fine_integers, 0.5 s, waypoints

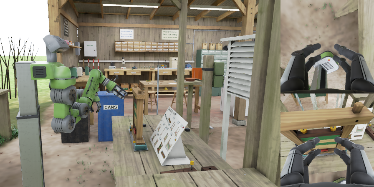R 517 25 1057, 76 -27 -59, -33 -94 0, 39, tips 18 -27 147, 18 27 147, -18 27 147, -18 -27 147. L 413 620 802, -2 -7 -100, 82 -57 2, 34, tips 18 25 147, 18 -25 147, -18 -25 147, -18 25 146. Base. Camera -2 -1519 1364, 38 91 -18, 92 -38 1
51681,2523,105719,26391,-4522,13320,3859,1843,-2714,14671,1842,2746,14675,-1842,2704,14696,-1842,-2702,14685,41319,62026,80239,27327,14356,-838,3394,1846,2495,14658,1842,-2499,14700,-1842,-2527,14689,-1842,2511,14645,0,0,0

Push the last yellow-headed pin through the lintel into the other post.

52301,-16692,99846,25060,-5309,14094,3869,1843,-2706,14672,1842,2755,14670,-1842,2687,14698,-1842,-2686,14687,41364,62004,80241,27345,14364,-820,3408,1835,2511,14629,1842,-2535,14648,-1842,-2516,14700,-1842,2527,14634,13,0,-1
